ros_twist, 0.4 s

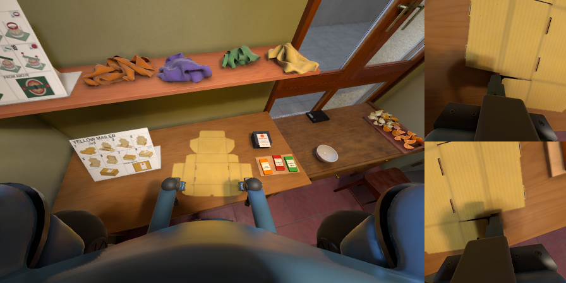R 362 -199 19, 25 0 -97, -1 -100 0, 0. L 365 201 19, 26 0 -97, -1 -100 0, 0. Base. Head 0 56. Camera 101 0 913, 56 0 -83, 0 -100 0

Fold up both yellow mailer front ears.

right_twist: {linear: {x: 0.005, y: 0.014, z: 0.004}, angular: {x: 0.00, y: 0.00, z: 0.00}}
right_gripper: {position: 0.000}
left_twist: {linear: {x: 0.001, y: -0.014, z: 0.004}, angular: {x: 0.00, y: 0.00, z: 0.00}}
left_gripper: {position: 0.000}
cmd_vel: {linear: {x: 0.000, y: 0.000}, angular: {z: 0.000}}
head: {pan: 0.00, tilt: 0.00}
